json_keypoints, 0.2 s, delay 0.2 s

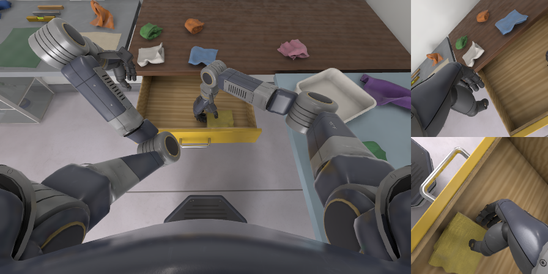R 509 -18 716, 1 -45 -89, -1 89 -45, 40, tips 15 19 124, 21 75 125, 4 74 125, -12 75 122, -27 77 109. L 509 249 932, 0 0 -100, -100 9 0, 24, tips 15 -27 124, 21 -66 125, 4 -67 125, -12 -67 121, -27 -68 109. Base. Head 0 63. Camera 97 0 1344, 45 0 -89, 0 -100 0
{"right": {"points": [507.9, 35.5, 822.9, 509.2, -45.2, 729.1, 508.7, 8.9, 702.1], "thumb": [15.1, 19.0, 124.4], "index": [20.8, 74.8, 125.4], "middle": [3.9, 74.0, 125.0], "ring": [-12.3, 74.9, 121.9], "little": [-27.2, 76.9, 109.4]}, "left": {"points": [508.4, 250.0, 1051.7, 486.8, 251.4, 931.6, 531.0, 247.6, 931.8], "thumb": [14.8, -26.9, 124.3], "index": [21.3, -65.9, 125.4], "middle": [4.0, -66.5, 125.0], "ring": [-12.3, -67.0, 121.4], "little": [-27.2, -68.4, 108.7]}, "base": [0.0, 0.0, 0.000], "head": [0.001, 1.101]}

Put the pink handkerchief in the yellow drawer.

{"right": {"points": [507.7, 34.8, 825.3, 508.9, -44.8, 730.7, 508.4, 9.0, 704.4], "thumb": [15.1, 19.1, 124.4], "index": [20.7, 75.5, 125.2], "middle": [3.8, 74.3, 124.9], "ring": [-12.3, 74.9, 122.1], "little": [-27.3, 76.5, 109.4]}, "left": {"points": [508.3, 249.9, 1051.7, 487.1, 251.4, 931.6, 530.7, 247.6, 931.8], "thumb": [14.8, -26.2, 124.0], "middle": [4.1, -66.6, 124.9], "ring": [-12.2, -66.6, 121.3], "little": [-27.3, -68.4, 108.7]}, "base": [-0.2, 0.0, 0.000], "head": [0.000, 1.101]}
